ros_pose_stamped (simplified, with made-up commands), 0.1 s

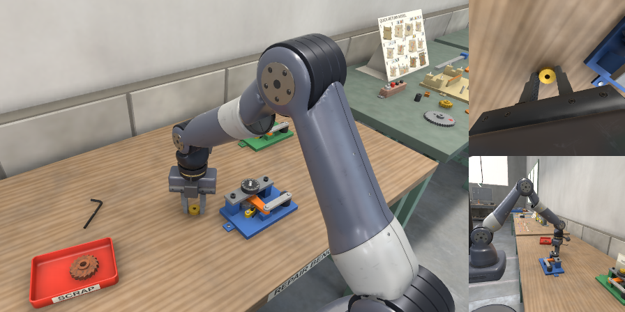R 547 55 14, 0 0 -100, -62 -79 0, 31. Base. Camera 14 365 641, 63 -51 -59, -60 -80 5
pose: {position: {x: 0.5472, y: 0.0549, z: 0.0145}, orientation: {x: 0.945, y: -0.327, z: -0.001, w: 0.002}}
gripper: {position: 0.0315}
base: {forward: 0.0000, left: 0.0000, turn_left: 0.000}

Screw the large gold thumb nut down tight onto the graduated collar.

pose: {position: {x: 0.5465, y: 0.0550, z: 0.0146}, orientation: {x: 0.945, y: -0.327, z: 0.000, w: 0.001}}
gripper: {position: 0.0005}
base: {forward: -0.0002, left: 0.0001, turn_left: 0.000}
